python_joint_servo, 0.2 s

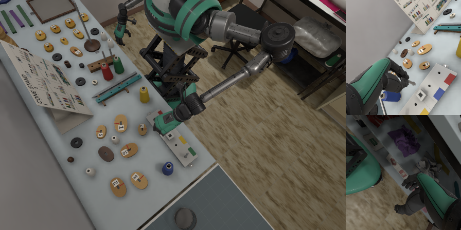R joints -53 12 26 121 42 -54 -37, 114 -368 624, -34 -8 -94, 91 25 -35, 60, tips 15 9 124, 21 84 125, 4 85 125, -12 85 122, -28 86 109. L joints 50 117 -62 124 112 -30 -21, 378 416 925, 1 0 -100, -93 36 -1, 0, tips 16 -38 124, 24 -51 126, 6 -54 126, -10 -41 59, -22 -41 53. Torso joints 239. Base. Camera 566 635 1698, -30 -28 -91, -79 61 7
right.servo_j([-0.926, 0.201, 0.456, 2.108, 0.737, -0.936, -0.654])
right.gripper.move(0.060)
right.move_thumb(0.015, 0.009, 0.124)
right.move_index(0.021, 0.084, 0.125)
right.move_middle(0.004, 0.085, 0.125)
right.move_ring(-0.012, 0.085, 0.122)
right.move_little(-0.028, 0.086, 0.109)
left.servo_j([0.864, 2.049, -1.074, 2.164, 1.961, -0.520, -0.363])
left.gripper.move(0.000)
left.move_thumb(0.016, -0.038, 0.124)
left.move_index(0.024, -0.051, 0.126)
left.move_middle(0.006, -0.054, 0.126)
left.move_ring(-0.010, -0.041, 0.059)
left.move_little(-0.022, -0.041, 0.053)
torso.move(0.239)
base.move(0.000, 0.000, 0.000)

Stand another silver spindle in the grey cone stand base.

right.move_thumb(0.015, 0.010, 0.125)
right.move_index(0.021, 0.085, 0.125)
right.move_ring(-0.012, 0.084, 0.122)
left.servo_j([0.926, 2.076, -1.218, 2.082, 2.064, -0.499, -0.526])
left.move_thumb(0.015, -0.043, 0.123)
left.move_index(0.024, -0.049, 0.125)
left.move_middle(0.006, -0.049, 0.123)
left.move_ring(-0.011, -0.042, 0.059)
left.move_little(-0.021, -0.041, 0.053)
